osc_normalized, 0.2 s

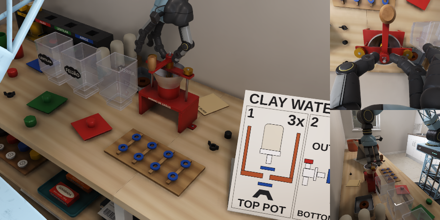R 767 137 234, -5 2 -100, -7 100 3, 20, tips 0 -24 175, 30 94 176, 0 19 178, -30 94 176. Camera 22 -457 728, 62 51 -59, 64 -76 2

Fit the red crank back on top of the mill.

[0.004, -0.002, 0.001, 0.000, 0.000, 0.000, 0.73, 0.000, -0.013, 0.000, 0.000, 0.000, 0.000, 0.000, 0.013, 0.000, 0.000, 0.000, 0.000]
